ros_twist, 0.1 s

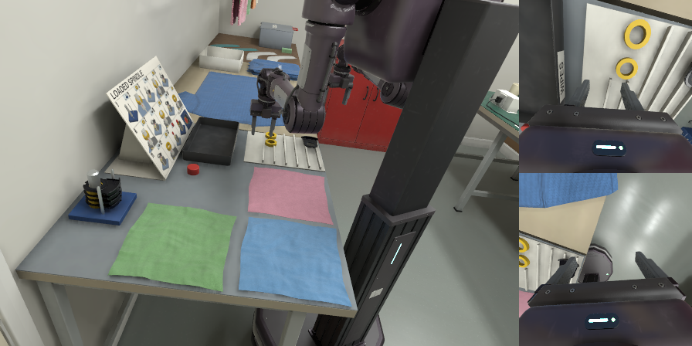R 495 -214 148, 0 0 -100, 0 -100 0, 110. L 438 142 68, 0 0 -100, -36 -93 0, 58. Base. Camera -538 678 606, 73 -41 -55, -42 -90 12

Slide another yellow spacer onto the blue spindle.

right_twist: {linear: {x: 0.001, y: -0.004, z: -0.002}, angular: {x: 0.00, y: 0.00, z: 0.00}}
right_gripper: {position: 0.110}
left_twist: {linear: {x: 0.024, y: -0.155, z: -0.052}, angular: {x: -0.02, y: -0.02, z: -0.31}}
left_gripper: {position: 0.058}
cmd_vel: {linear: {x: 0.000, y: 0.000}, angular: {z: 0.00}}
